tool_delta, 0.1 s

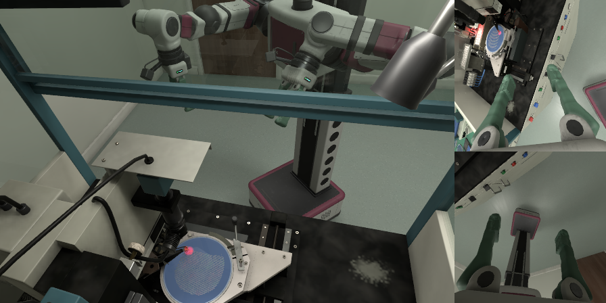R -182 461 707, 0 100 0, -48 0 88, 100. L 76 442 562, -54 72 -44, -28 33 90, 60. Camera 1563, -7 70 71, 99 10 0

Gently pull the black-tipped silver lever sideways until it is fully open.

R500500500 L494495551504508491489
